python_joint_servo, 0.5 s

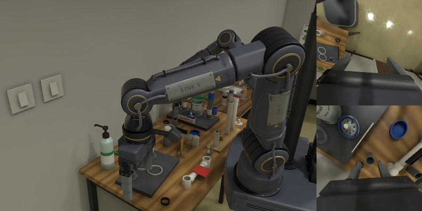R joints 30 47 16 83 -41 52 -23, 520 -369 85, 0 -1 -100, -50 87 0, 49. L joints 29 4 -3 92 -18 73 -28, 349 469 324, 0 0 -100, 0 100 0, 110. Torso joints 524. Base. Camera 106 974 791, 32 -84 -43, -93 -36 1
right.servo_j([0.517, 0.814, 0.279, 1.448, -0.707, 0.904, -0.410])
right.gripper.move(0.049)
left.servo_j([0.506, 0.078, -0.045, 1.608, -0.306, 1.281, -0.488])
left.gripper.move(0.110)
torso.move(0.524)
base.move(0.000, 0.000, 0.000)

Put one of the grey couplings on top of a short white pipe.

right.servo_j([0.539, 0.895, 0.281, 1.442, -0.766, 0.842, -0.372])
